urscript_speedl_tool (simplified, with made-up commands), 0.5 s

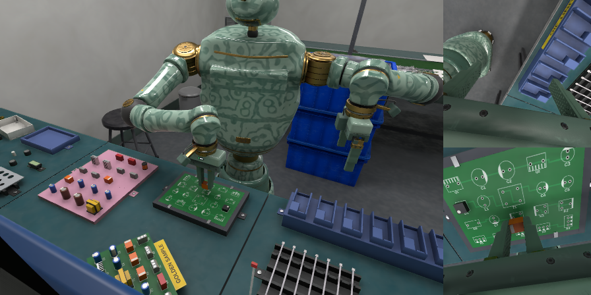R -39 529 623, 0 100 0, -90 0 43, 21. L 346 403 606, 0 100 1, -21 1 -98, 110. Base. Camera 574, 1 54 84, 100 -2 0

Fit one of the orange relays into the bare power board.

right: speedl(in_tool([0.000, 0.000, 0.027, 0.00, 0.00, 0.00]), a=5)
right: rq_move(220)
left: speedl(in_tool([0.000, 0.000, 0.000, 0.00, 0.00, 0.00]), a=5)
left: rq_move(0)
set_base([0.000, 0.000, 0.000])
